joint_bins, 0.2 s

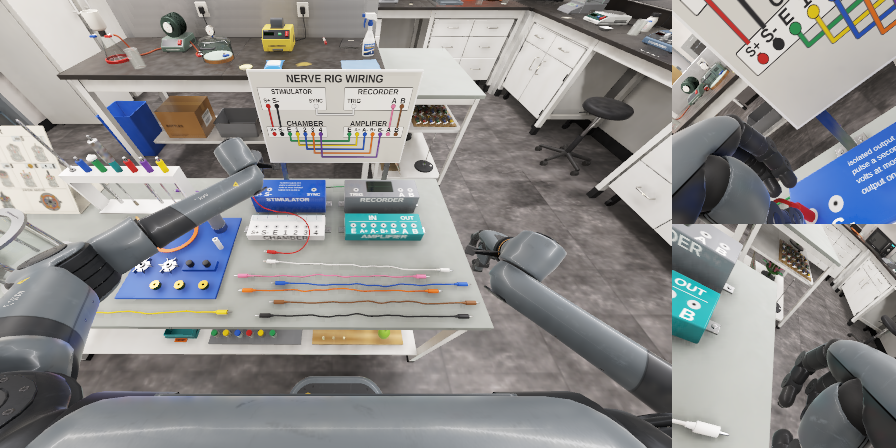R joints -21 66 -12 130 18 -62 67, 443 -376 104, 0 -1 -100, 93 -36 0, 9, tips 17 28 107, 26 64 109, 6 44 75, -13 40 67. L joints 44 49 -52 87 23 -61 61, 716 254 154, 14 10 -99, -98 -15 -15, 19, tips 16 -31 123, 25 -66 124, 6 -68 125, -13 -41 60. Torso joints 714. Base. Head 0 52. Camera 126 1 662, 62 0 -79, 0 -100 0

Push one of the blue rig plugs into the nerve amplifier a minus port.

127 126 125 126 124 131 128 24 128 128 128 128 128 128 128 128 128 128 128 128 118 129 133 154 122 121 139 72 128 129 128 128 130 128 128 129 128 128 128 130 128 128 128 128 128 128
